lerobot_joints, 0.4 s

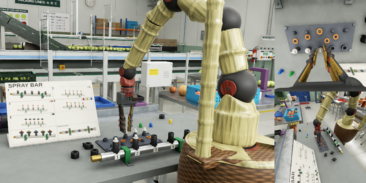R joints -14 18 35 91 0 35 15, 563 135 912, -1 -1 -100, 1 100 -1, 22. Torso joints 265. Base. Camera -601 763 1337, 85 -50 -18, -50 -87 4
{"j1.pos": -14.2, "j2.pos": 18.3, "j3.pos": 35.4, "j4.pos": 91.3, "j5.pos": -0.2, "j6.pos": 35.2, "j7.pos": 14.9, "grip.pos": 17, "t1.pos": 265.3, "forward.pos": 0.0, "left.pos": 0.0, "turn_left.pos": 0.0}

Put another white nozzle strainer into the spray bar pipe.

{"j1.pos": -14.2, "j2.pos": 18.3, "j3.pos": 35.5, "j4.pos": 91.3, "j5.pos": -0.2, "j6.pos": 34.8, "j7.pos": 14.9, "grip.pos": 5, "t1.pos": 265.4, "forward.pos": 0.2, "left.pos": 0.0, "turn_left.pos": 0.0}
